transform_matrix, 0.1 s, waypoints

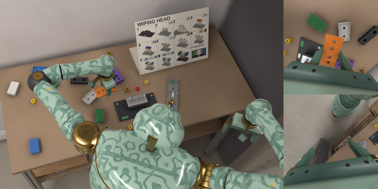R 300 -323 308, 0 0 -100, 0 100 0, 110. L 419 297 111, 0 0 -100, 67 74 0, 49. Base. Camera -357 4 1506, 50 7 -86, 30 -95 9
right matrix: -1.000 -0.002 0.001 0.300 -0.002 1.000 -0.001 -0.323 -0.001 -0.001 -1.000 0.308; gripper: 0.110
left matrix: -0.742 0.671 0.003 0.419 0.671 0.742 0.002 0.297 -0.001 0.003 -1.000 0.111; gripper: 0.049
base: 0.000 0.000 0.000

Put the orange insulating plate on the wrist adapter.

right matrix: -1.000 -0.002 0.001 0.300 -0.002 1.000 0.000 -0.323 -0.001 0.000 -1.000 0.307
left matrix: -0.705 0.709 0.003 0.430 0.709 0.705 -0.007 0.264 -0.007 -0.003 -1.000 0.117; gripper: 0.039
base: 0.000 0.000 -0.001
